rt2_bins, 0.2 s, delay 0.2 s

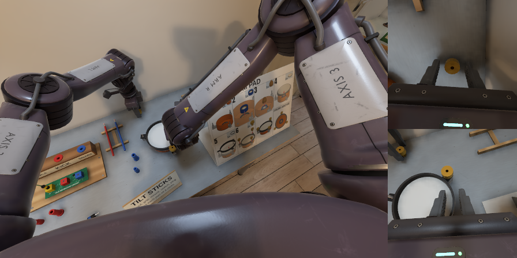R 483 7 894, 68 10 -73, 14 -99 0, 24. L 645 197 825, 0 -1 -100, 100 9 0, 48. Base. Camera 126 -9 1426, 53 -8 -85, -14 -99 0

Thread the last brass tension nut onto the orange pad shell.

0 128 128 128 128 128 128 199 128 128 128 128 128 128 208 128 128 128
